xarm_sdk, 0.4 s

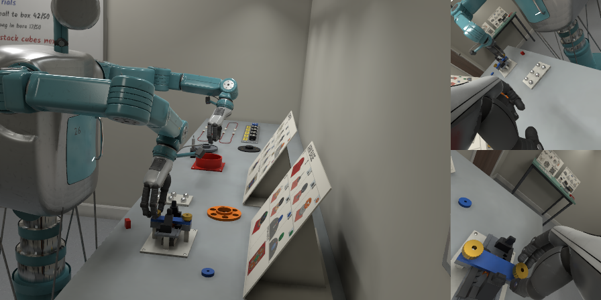R 398 -142 83, 0 0 -100, -25 -97 0, 28, tips 15 26 125, 24 68 125, 6 68 125. L 469 397 146, 0 0 -100, 18 98 0, 20, tips 17 -22 106, 17 -72 107, 6 -43 74. Base. Camera 669 -1210 533, -9 97 -24, 99 11 7
right.set_servo_cartesian([397.5, -142.1, 83.4, 179.9, 0.2, -14.6])
right.set_gripper_position(244)
right.move_thumb(15.0, 25.6, 124.5)
right.move_index(23.8, 68.3, 125.0)
right.move_middle(6.4, 68.1, 125.2)
left.set_servo_cartesian([469.3, 397.2, 145.6, -179.9, -0.2, 169.8])
left.set_gripper_position(177)
left.move_thumb(16.7, -22.4, 106.4)
left.move_index(16.7, -71.6, 107.5)
left.move_middle(6.4, -43.2, 74.1)
base.move(0.0, 0.0, 0.0)

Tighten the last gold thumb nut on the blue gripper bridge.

right.set_servo_cartesian([397.5, -142.1, 83.4, 180.1, 0.0, -17.6])
right.set_gripper_position(153)
right.move_thumb(15.1, 30.2, 124.0)
right.move_index(23.9, 63.3, 125.1)
right.move_middle(6.4, 63.6, 125.2)
left.set_servo_cartesian([469.2, 397.3, 145.9, -179.9, -0.2, 169.8])
left.move_thumb(16.7, -21.9, 106.4)
left.move_index(16.5, -71.9, 107.3)
left.move_middle(6.4, -43.2, 74.2)
